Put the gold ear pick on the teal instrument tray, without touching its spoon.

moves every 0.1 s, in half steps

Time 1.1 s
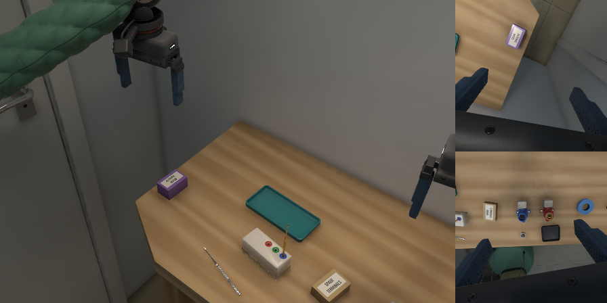C542 R579624355500600500588500452110e588576228 L466632444500600500412500548110e358624395

R497496499 L497498499
L501498496498498501500
L509498489496496499500e518490505
L523498478491490499500e522478510
L537500465485482498486e529470512
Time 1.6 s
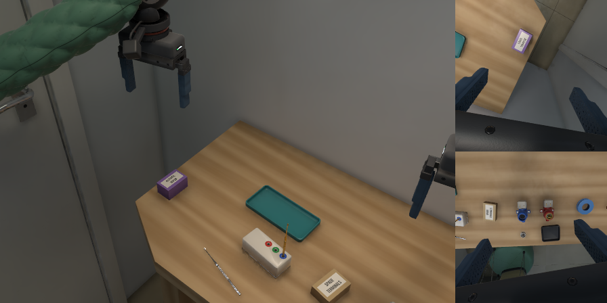C542 R579624355500600500588500452110e588576228 L470633440500600495410502543110e359622396

L550504453480478498500e538468514
L557506449477474499474e543472510
L561508446474472498500e544474507
L559508446476474497487e542474506
L557512447476474497500e539478505
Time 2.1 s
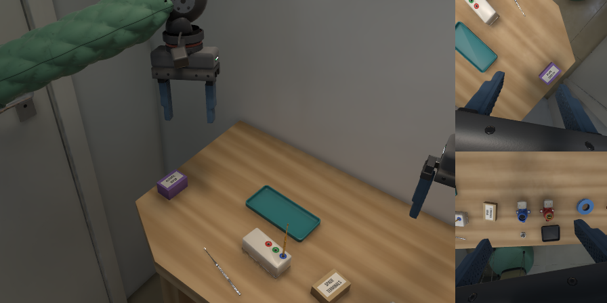C542 R579624355500600500588500452110e588576228 L485635428504597476403509521070e367615398

L555514447474472498487e537478505
L555516447474472498500e541494496
R496496499 L556516449475472495487e549518481
L554522450476474497500e549534470
L548524452476474497487e547536469
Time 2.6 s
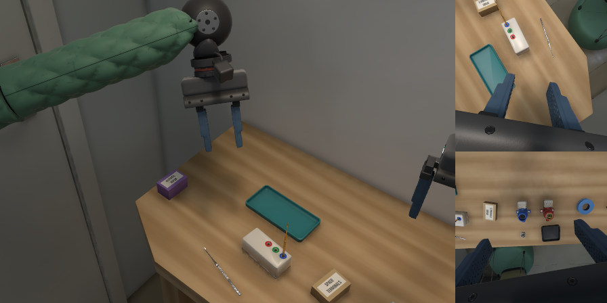C542 R579624355500600500588500452110e588576228 L502641413516588455401513490034e375616396

L546526452476472497500e542542466
L543526455474472498500e538540467
L541530458476474497500
L540532459476472497500
L534534462476472497500
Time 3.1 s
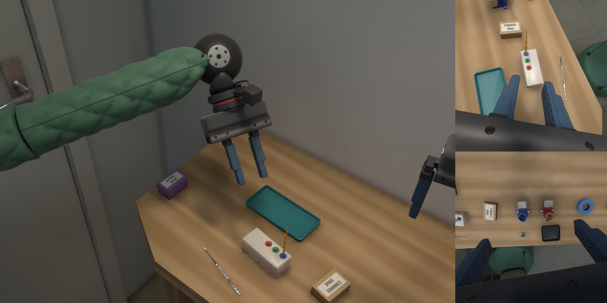C542 R579624355500600500588500452110e588576228 L514650401531575442408509462031e380628387

L531538463474472498500
L527538466476474497500
L521536473480478498500
L514530479485482498500
L508520485489486499500
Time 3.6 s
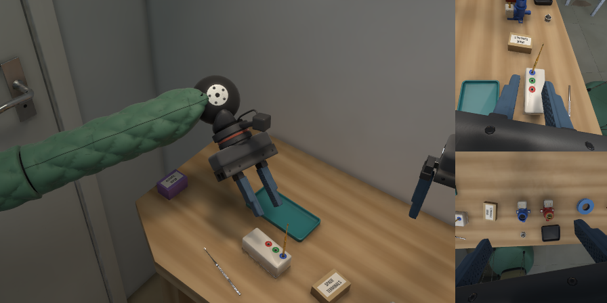C542 R579624355500600500588500452110e588576228 L521660394545563437418501442031e381641378

L502508493493492498500
L499502496497498499500
L497496499
hold
hold
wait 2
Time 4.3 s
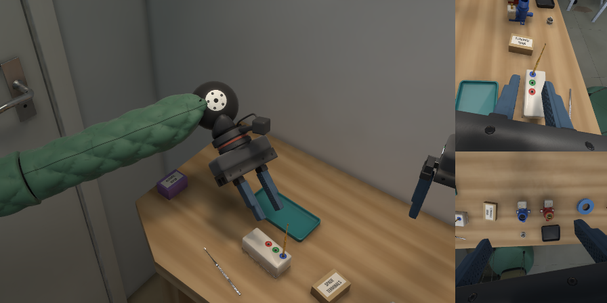C542 R579624355500600500588500452110e588576228 L521661393547562436419500441031e380643376

L494494500
hold
hold
hold
L501502489497500499500
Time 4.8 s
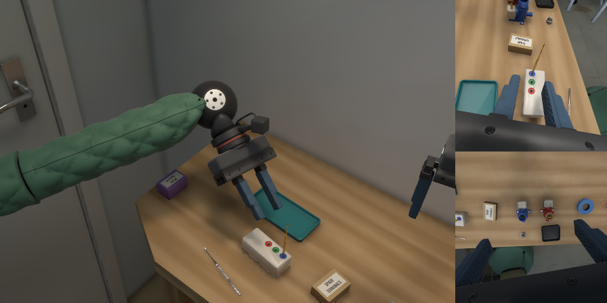C542 R579624355500600500588500452110e588576228 L521661393547561436419500441031e380643376

L504510480497500497495
L510522470494500494500
L515528462491500492490
L517528461489500493500
L515522468492500494497
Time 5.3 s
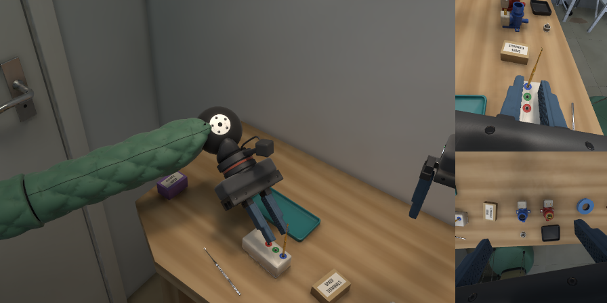C542 R579624355500600500588500452110e588576228 L525668385550554432419500441018e382648370

L512516477
L510508484
L503502491
hold
hold
L497498499500500500482
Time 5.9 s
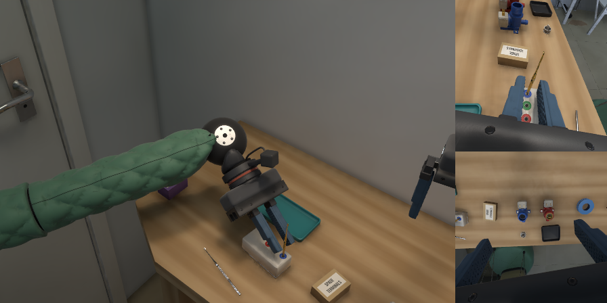C542 R579624355500600500588500452110e588576229 L527670382550553432419500441018e384650368

hold
L497496499
hold
hold
hold
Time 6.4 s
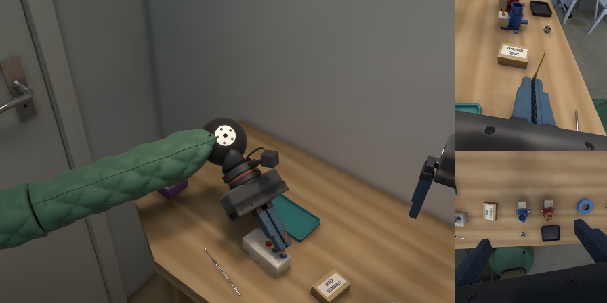C542 R579624355500600500588500452110e588576228 L527670382550553432419500441003e384650368

L497482499
L497468499
L496458499
L496454501
L498452507503500501500e517472520
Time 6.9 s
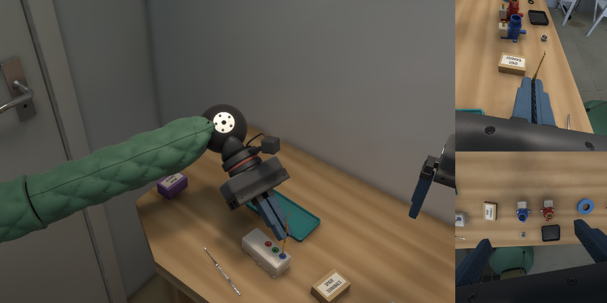C542 R579624355500600500588500452110e588576229 L527662382550553432419500441003e384649369

L500454513506498506500
L499466525515498514500
L498480534523498520500
L499488536528496523500
L499494538529496525500
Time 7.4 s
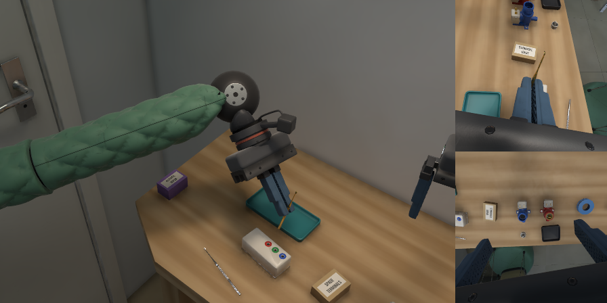C542 R579624355500600500588500452110e588576228 L528656390541573445421498438003e386637378

L499500536529496525500
L500502535529496525500
L500506535529496525500
L499508536529496525500
L499512536530496524500
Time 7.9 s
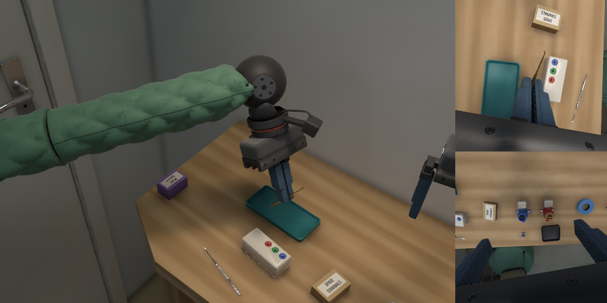C542 R579624355500600500588500452110e588576228 L528658401523592468424496435003e393625385

L498512534530496524500
L497514532529496525500
L499516530529496525500e556454499
L501520529529498525500e560454496
L498522528529498525500
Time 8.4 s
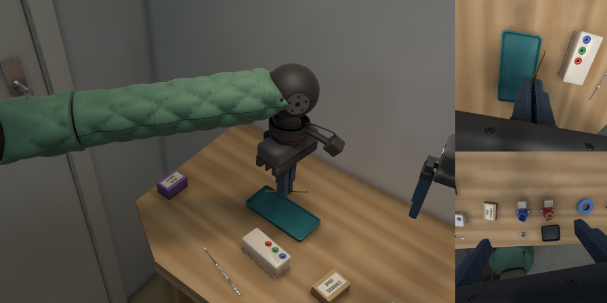C542 R579624355500600500588500452110e588576228 L529664409503600492427497432003e402613388

L497526524529496525500
L498526521530496524500
L499528517530496524500
L498530513529496525500
L498532507526496523500
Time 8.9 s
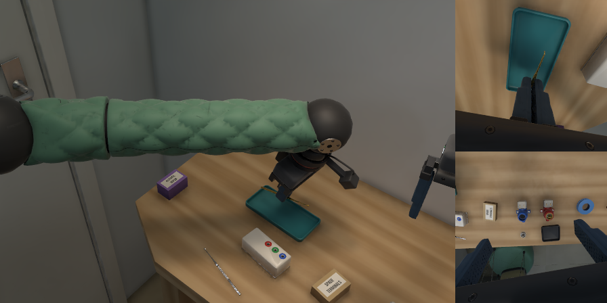C542 R579624355500600500588500452110e588576228 L529674415477595520431498428003e415608383

L497528505525498521500
L497518503519498515500
L496510499513498509500
L496502499506500505500
hold
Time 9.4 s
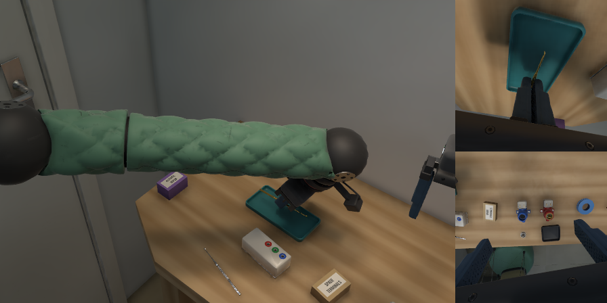C542 R579624355500600500588500452110e588576229 L529678416466589532432500427003e423607379

L497496499500500500500
hold
hold
hold
L497504497
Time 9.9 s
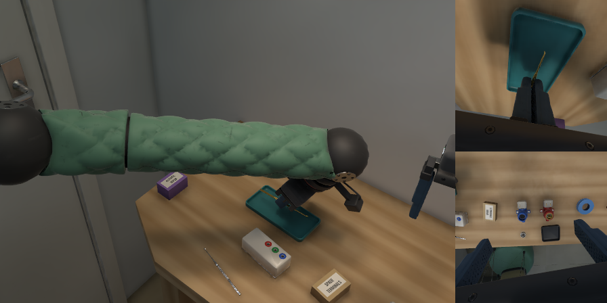C542 R579624355500600500588500452110e588576228 L529678416466588532432500427003e423607378

L497514497
L497518497
L497516497e532502475
L497514497e533498477
L497508499
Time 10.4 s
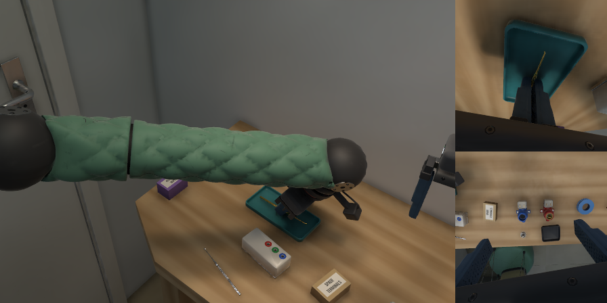C542 R579624355500600500588500452110e588576229 L529683415466588532432500427003e424608377

L497502499500500500500
hold
hold
L495496497500500500517
hold
hold
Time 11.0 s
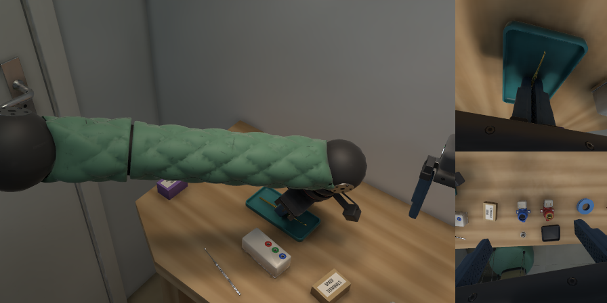C542 R579624355500600500588500452110e588576229 L529684415466588532432500427003e424609376

hold
L497496499
L497484499
L497470499499500498507
L497450499496500495500
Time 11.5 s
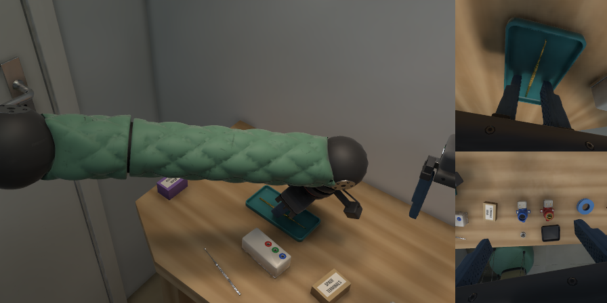C542 R579624355500600500588500452110e588576229 L529681415466588532432500427027e424608377

L496434499491500490514
L496422499485500486500
L496416499485498484509e488474521
L497420499485498486500
L499428498488500487500
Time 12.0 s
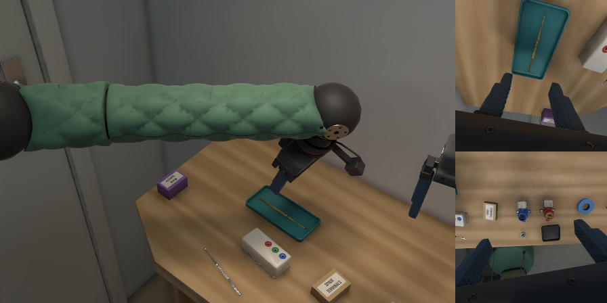C542 R579624355500600500588500452110e588576228 L529661415477595521432500427050e415603386

L499450496491500490500
L497468499494500494500
R497496499 L497484499
hold
hold
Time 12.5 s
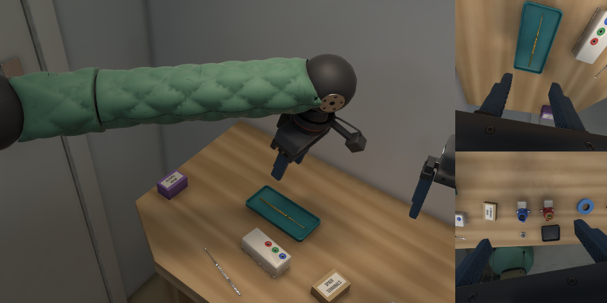C542 R579624355500600500588500452110e588576228 L529654415482597517432500427050e412601388

hold
hold
hold
hold
hold
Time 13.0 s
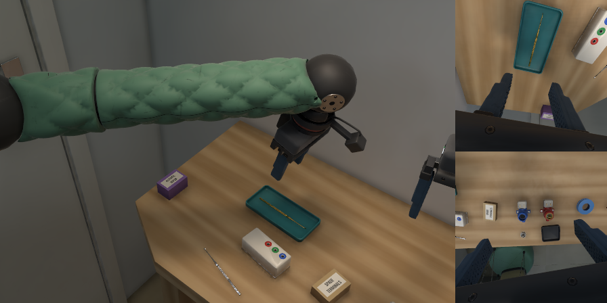C542 R579624355500600500588500452110e588576228 L529654415482597517432500427050e412601388

hold
hold
hold
hold
hold
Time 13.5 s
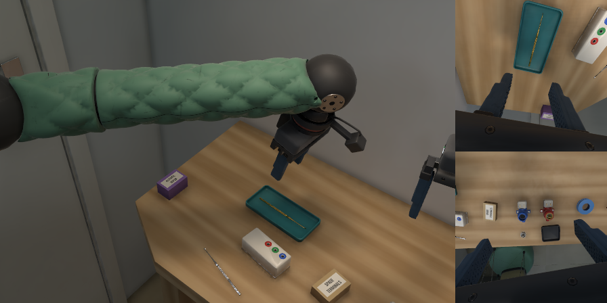C542 R579624355500600500588500452110e588576228 L529654415482597517432500427050e412601388

done
